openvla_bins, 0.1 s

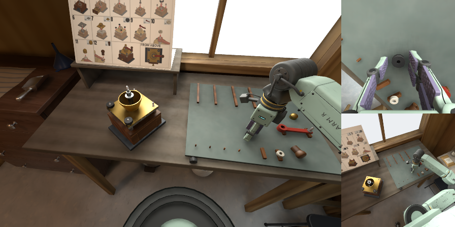R 292 69 544, 0 67 75, 66 -56 50, 42. Base. Camera 487, 0 -66 -75

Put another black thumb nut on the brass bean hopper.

128 128 128 128 128 128 89 128 128 128
